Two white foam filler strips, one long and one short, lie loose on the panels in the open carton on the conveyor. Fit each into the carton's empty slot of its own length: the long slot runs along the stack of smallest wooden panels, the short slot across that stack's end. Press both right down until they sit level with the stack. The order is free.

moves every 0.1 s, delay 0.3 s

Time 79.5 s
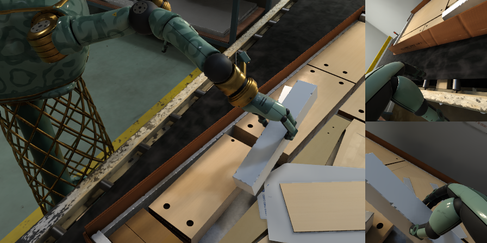C542 R551627384533592521575488435043t513511604i517567606m503568605e477581425 L497632478500600500402500480081t513510603i518411604m503411605e448559515

R495499503
hold
hold
hold
R497500499500499499500t500510499i500493499
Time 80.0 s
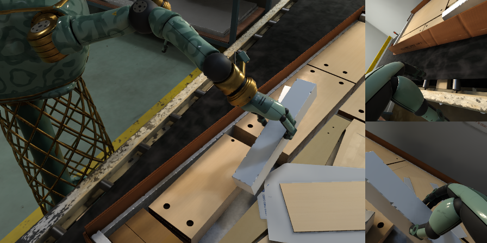C542 R551627384533592521575488435044t513511604i518567605m503568605e477581426 L497632478500600500402500480081t513510603i518411604m503411605e448559515

R497501498499498498500
R496503498
R495505499501500499500
R494505499
R494504499501500499500
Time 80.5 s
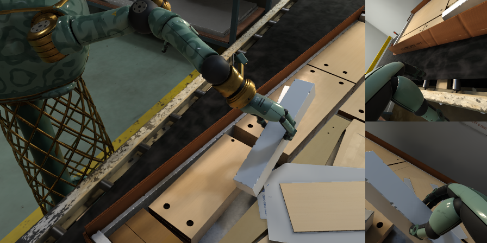C542 R550627383534592521576486437043t513511604i518567605m503568605e477581425 L497632478500600500402500480081t513510603i518411604m503411605e448559515

R497506497502500501500
R499509495504500503500
R497512493504500503500
R495513492504500503500
R494513492503500502500
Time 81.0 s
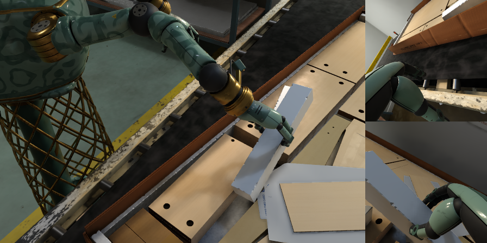C542 R549631382534591524576489436043t513511604i518567605m503568605e477582423 L497632478500600500402500480081t513510603i518411604m503411605e448559515

R494511493502500501500
R495507497
R497503500501500500500 L499500501
hold
hold
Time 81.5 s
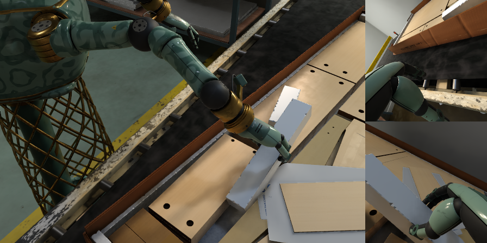C542 R548637377530591530576496436043t513511604i518567605m503567605e478586416 L497632478500600500402500480081t513510603i518411604m503411605e448559515

hold
hold
R496498502
hold
hold
hold
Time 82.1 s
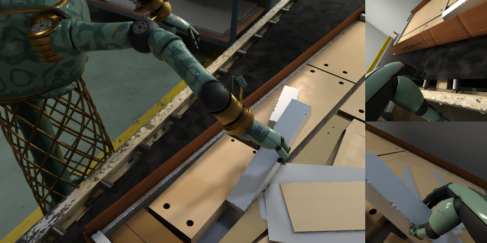C542 R548638377530591530576497436043t513511604i518567605m503567605e478587415 L497632478500600500402500480081t513510603i518411604m503411605e448559515

R494501497499500501500
R490502493
R487503489499501502500
R485503486498501503500
R484505485497501503500
R484506486496501504500
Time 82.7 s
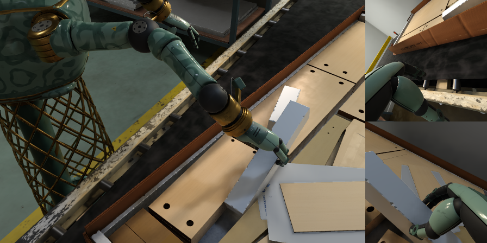C542 R546638375529591530576497436043t513511604i518567605m503568605e478586415 L497632478500600500402500480081t513510603i518411604m503411605e448559515

R483506486496501504500
R483506486495501504500
R484506487495501505500
R484507487495501506500
R485508489495501505500
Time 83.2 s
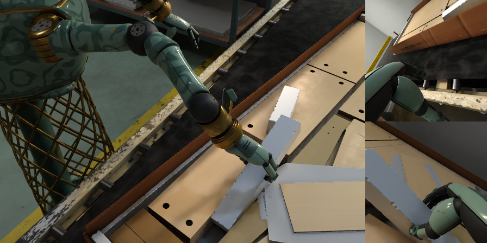C542 R539641367523594524575498434043t513511604i518567605m503568605e477587412 L497632478500600500402500480081t513510603i518411604m503411605e448559515

R486508492494501505500
R487508496494501505500
R488508499494501506500
R489508500494501506500
R489508501494501505500t502510499m500496499
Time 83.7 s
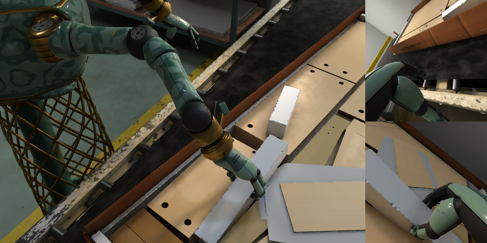C542 R532646359514598514574499433043t512511604i518567605m503568605e477589411 L497632478500600500402500480081t513510603i518411604m503411605e448559515

R494505502493500506500
R498502502493500507500
R499500502494500506500
R499500502496500504500
R499500502
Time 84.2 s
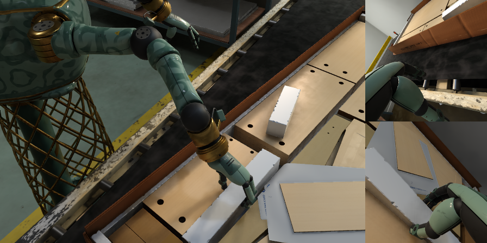C542 R527650357503600502574499432043t513512604i518567605m503568605e478591415 L497632478500600500402500480081t513510603i518411604m503411605e447558515

hold
hold
Rt501507500i499494500m500497500
Rt500502500i500498500m500499500
Rt500499500i500501500m500501500
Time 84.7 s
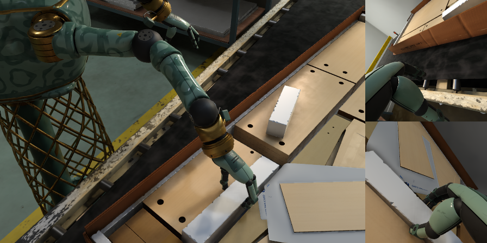C542 R528651357497600496573499432043t513512604i518567605m503568605e479594417 L497632478500600500402500480081t513510603i518411604m503411605e448559515

Rt500499500i500503500m500502500
Rt500497500i500503500m500504500
Rt500496500i500504500m500505500
Rt500488500i500511500m500511500
Rt500488500i500511500m500511500
Ri500508500
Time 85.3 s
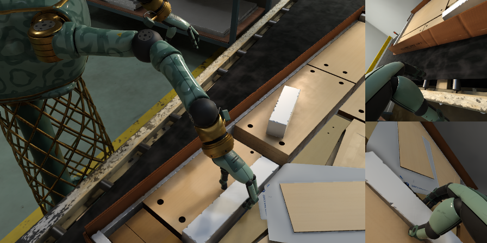C542 R528651357497600496573499432050t513508605i518570605m503571605e479594417 L497632478500600500402500480081t513510603i518411604m503411605e448559515

hold
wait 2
R498498501
R497495501
R497491502
R494486504501497500500
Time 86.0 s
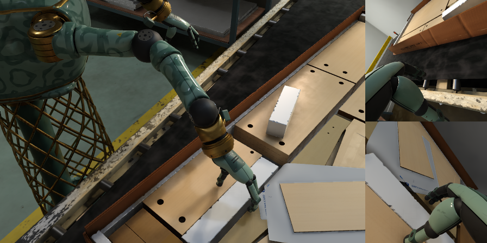C542 R528651357497600496573499432074t513496605i518582605m503583605e479594417 L497632478500600500402500480081t513510603i518411604m503411605e448559515

R491483506503495501500
R486488509505492503500
R483495512506489504500
R485502512505489503500
R488508509504492502500
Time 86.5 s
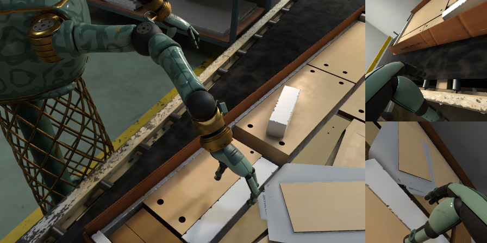C542 R526645359496600498576501435074t513496605i518582605m503583605e478589418 L497632478500600500402500480081t513510603i518411604m503411605e448559515

R492512506503495502500
R496513503
R498511501
R498508501e501511499
R496504502
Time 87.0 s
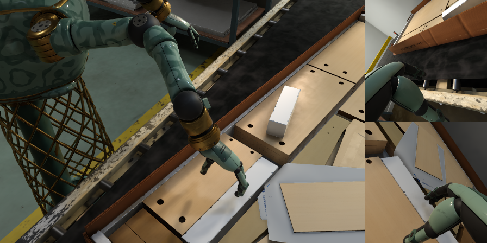C542 R520647363491599505585510449074t513496605i518582605m503583605e478585417 L497632478500600500402500480081t513510603i518411604m503411605e448559515

R494502502
R494502502
R494502502m500498501
R495502501m500497501
Rm500496501
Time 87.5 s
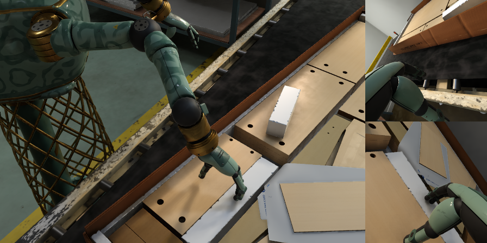C542 R519650364491600505586510449075t513496605i518582605m503585605e478588417 L497632479500600500402500480081t513510603i518411604m503411605e448559515

hold
hold
Rm500497501
hold
R497502502
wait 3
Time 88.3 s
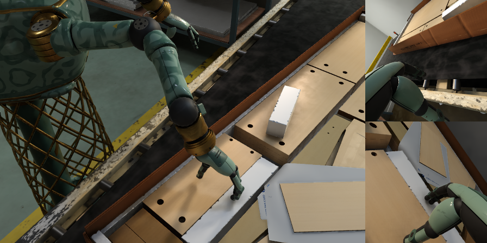C542 R518650364492600505586510449074t513496605i518582605m504583605e478587418 L497632478500600500402500480081t513510603i518411604m503411605e448559514

hold
Rm499499501
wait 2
R498497501t500498500i500503500m500502501
R498492502t500494499i500507499m500508501
R500488506500496502500m500508500
R502488513499492504500m500505499
R503491519498488506500
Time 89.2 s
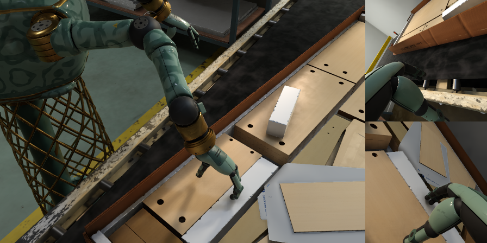C542 R518650364491599505586510449077t513494605i518585605m503583606e478587418 L497632478500600500402500480081t513510603i518411604m503411605e448559514

R505494522498485507500
R506496523498485507500
R506497523498485507500
R506497522498484507500
R506497522498484507500
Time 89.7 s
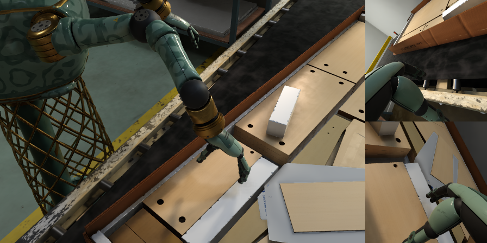C542 R521645372481598500593518467080t513490603i518589604m503590605e478585422 L497632479500600500402500480081t513510603i518411604m503411605e448559515

R506497523498485507500
R506496523498485507500
R505496523498484507500
R505497523498484507500
R506497523498485507500
